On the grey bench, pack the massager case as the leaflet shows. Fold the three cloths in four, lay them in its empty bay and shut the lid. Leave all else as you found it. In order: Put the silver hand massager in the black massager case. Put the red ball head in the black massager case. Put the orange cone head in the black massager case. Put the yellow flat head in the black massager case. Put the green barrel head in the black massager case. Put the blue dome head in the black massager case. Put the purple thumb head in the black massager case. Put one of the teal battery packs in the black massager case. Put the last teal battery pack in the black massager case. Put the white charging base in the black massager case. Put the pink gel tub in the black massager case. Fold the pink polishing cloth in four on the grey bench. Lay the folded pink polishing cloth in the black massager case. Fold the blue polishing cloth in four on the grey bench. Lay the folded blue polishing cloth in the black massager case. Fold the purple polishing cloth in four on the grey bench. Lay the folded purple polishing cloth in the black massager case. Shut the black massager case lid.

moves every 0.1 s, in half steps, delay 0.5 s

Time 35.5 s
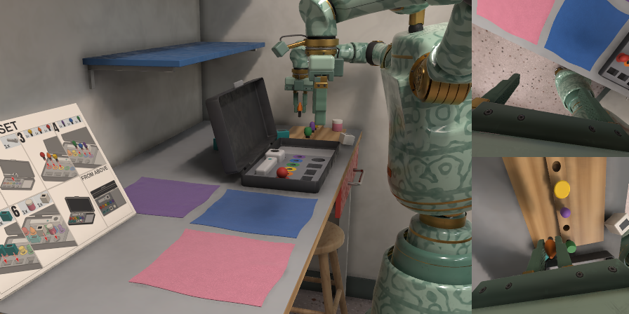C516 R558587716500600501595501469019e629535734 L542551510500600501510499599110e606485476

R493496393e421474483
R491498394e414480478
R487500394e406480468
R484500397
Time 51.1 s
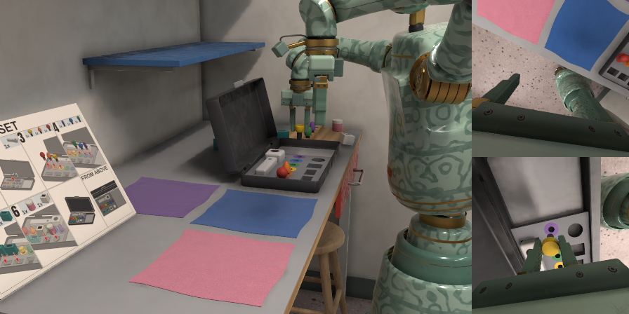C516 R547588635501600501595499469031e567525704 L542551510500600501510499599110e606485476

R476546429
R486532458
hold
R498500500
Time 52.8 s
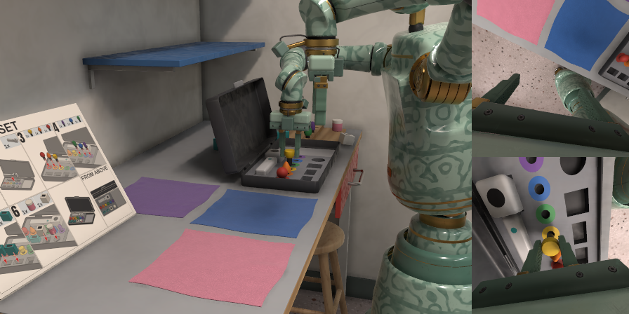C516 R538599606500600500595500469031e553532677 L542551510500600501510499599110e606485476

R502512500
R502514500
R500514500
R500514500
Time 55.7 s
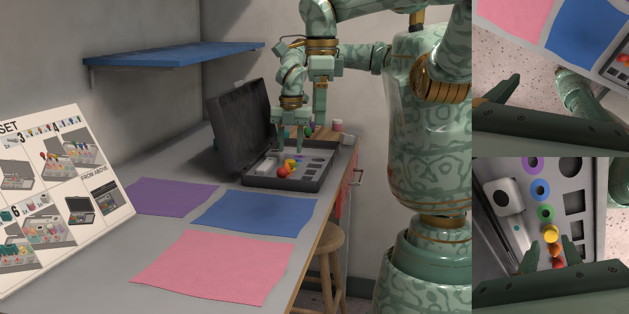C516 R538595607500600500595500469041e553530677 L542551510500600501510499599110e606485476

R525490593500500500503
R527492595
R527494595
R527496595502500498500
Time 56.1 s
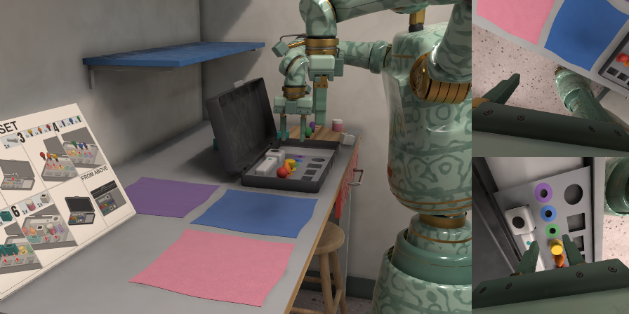C516 R542589624499600500595500469045e560525694 L542551510500600501510499599110e606485476

R527496596502500498503
R527498595
R527498595
R527500595
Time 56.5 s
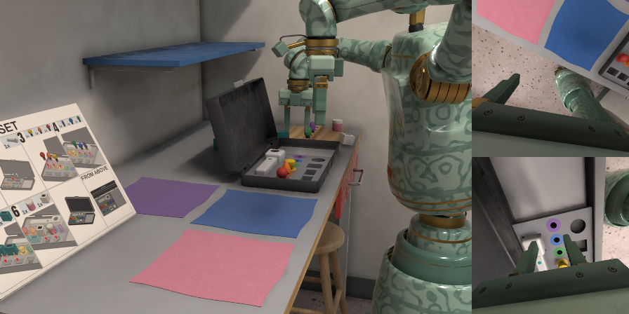C516 R548587644499600499595501469048e574524712 L542551510500600501510499599110e606485476

R525502595
R523506597
R523508595
R525510593
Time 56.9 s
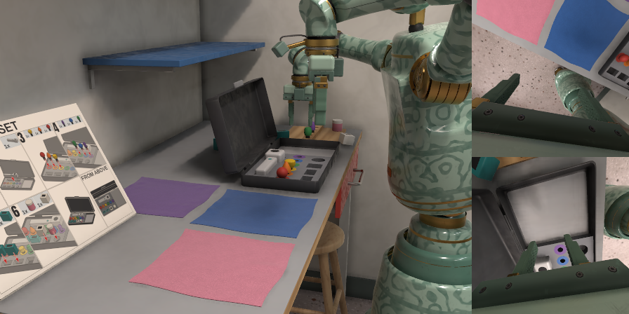C516 R553587665500600499595500469051e593526725 L542551510500600501510499599110e606485476

R524514591
R525530585
R524542577
R515530546
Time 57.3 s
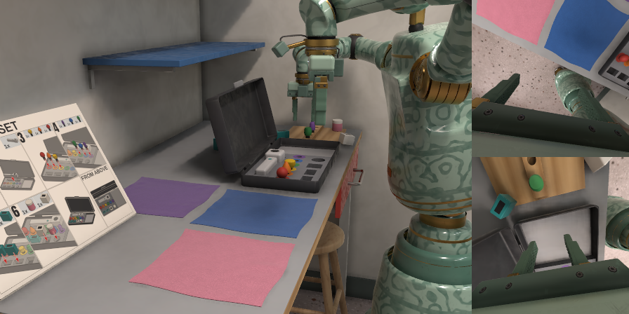C516 R558588685500600499595500469051e614530732 L542551510500600501510499599110e606485476

hold
hold
hold
R500512500
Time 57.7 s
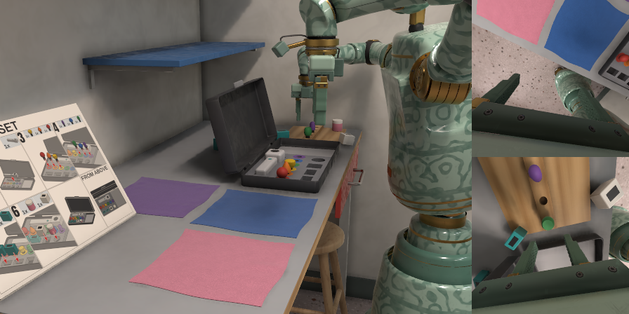C516 R563594703500600499595500469051e629535734 L542551510500600501510499599110e606485476

R502526500500500500497
R502530500
R500530500
R500530500
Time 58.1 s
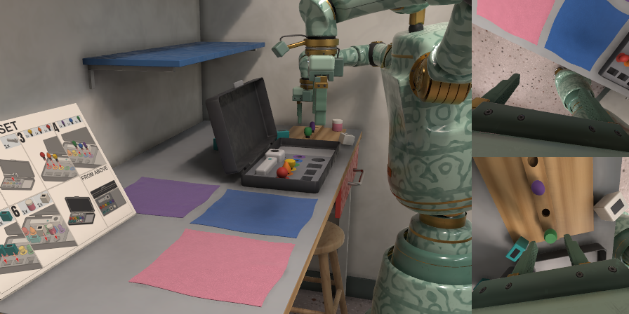C516 R564595705500600500595500469051e630536734 L542551510500600501510499599110e606485476

R502528500
R502516500
hold
hold
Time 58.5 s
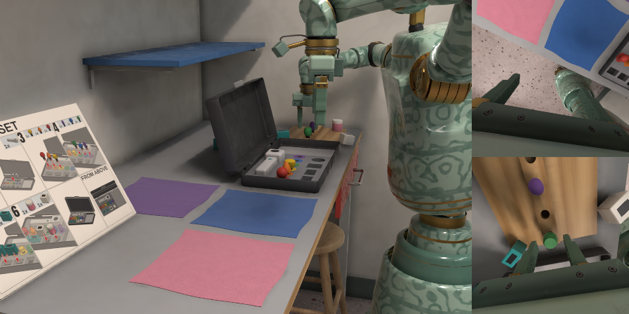C516 R564601705500600500595500469048e630536734 L542551510500600501510499599110e606485476

R500498500500500500497
hold
R500500500500500500497
hold
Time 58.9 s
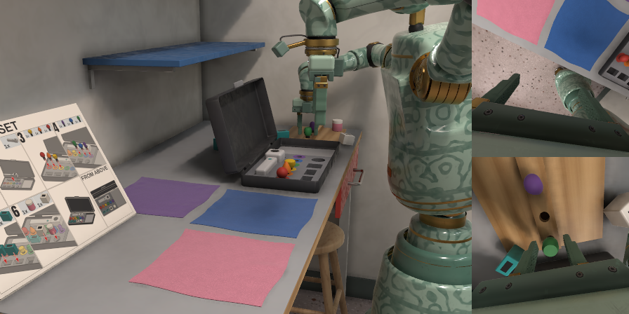C516 R564605705500600500595500469048e629536734 L542551510500600501510499599110e606485476

R502500500500500500497
hold
R500498500500500500497
R500498500
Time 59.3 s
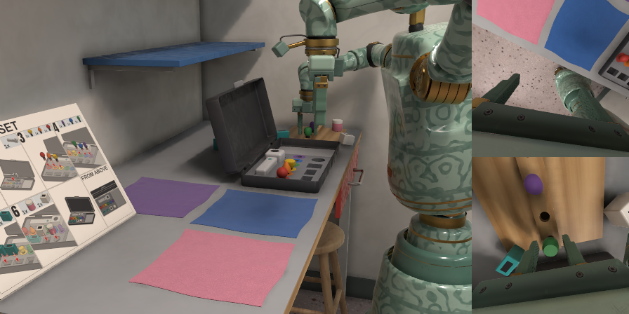C516 R564605705500600500595500469042e629536734 L542551510500600501510499599110e606485476

R500498500500500500497
hold
R502500500500500500497
hold
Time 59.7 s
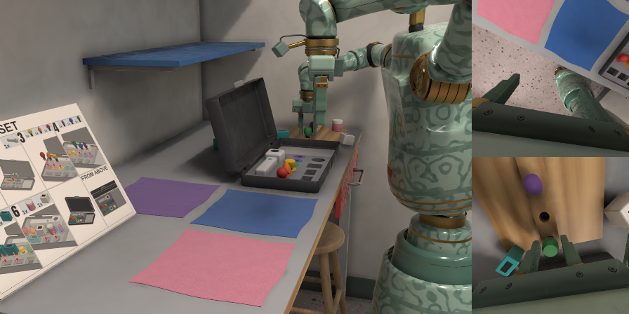C516 R564605705500600500595500469036e629536734 L542551510500600501510499599110e606485476

R500500500500500500497
hold
R500498500500500502497
hold
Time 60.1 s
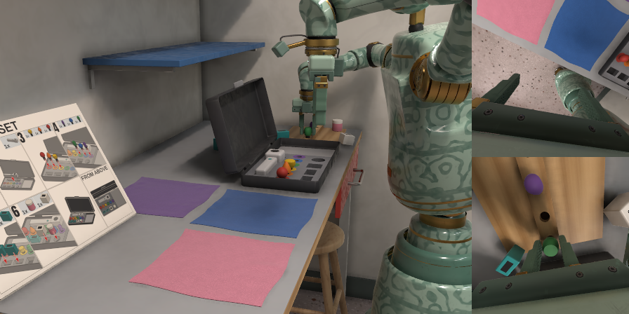C516 R564605705500600500595500469030e629536734 L542551510500600501510499599110e606485476

R502500500500500500500
hold
hold
R500488500
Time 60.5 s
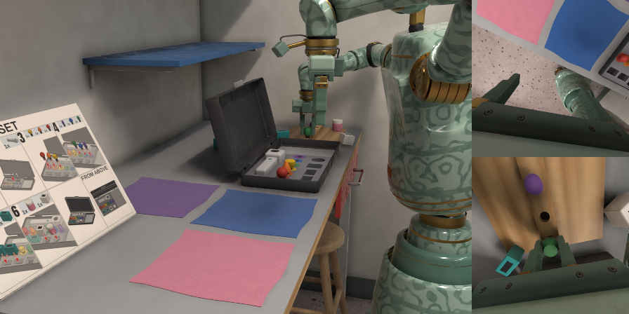C516 R564605705500600500595500469027e629536734 L542551510500600501510499599110e606485476

R500474500
R500466500
R499458496
R495440475
R490428451
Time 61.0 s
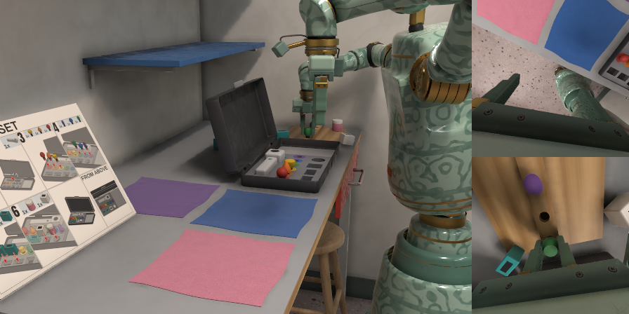C516 R564605705500600500595500469027e629536734 L542551510500600501510499599110e606485476

R487448433
R482476422e434476497
R480492410e420470489
R479494404e413470483
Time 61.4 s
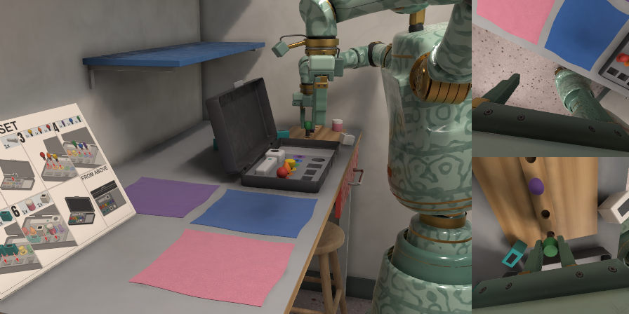C516 R564597704500600500595500469027e629535734 L542551510500600501510499599110e606485476

R480496400e407474476
R480496398
R477498396
R475500397
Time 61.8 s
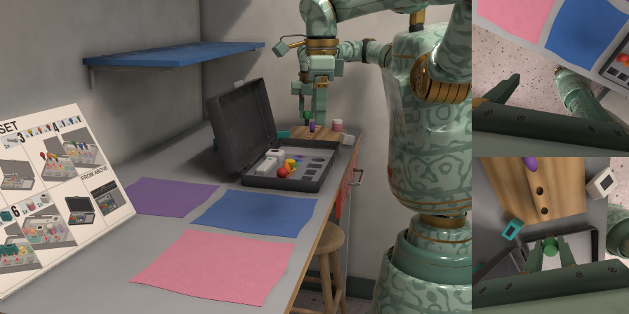C516 R560587689500600500595500469027e615530733 L542551510500600501510499599110e606485476

R476502399
R475506403
R473514404
R473518404
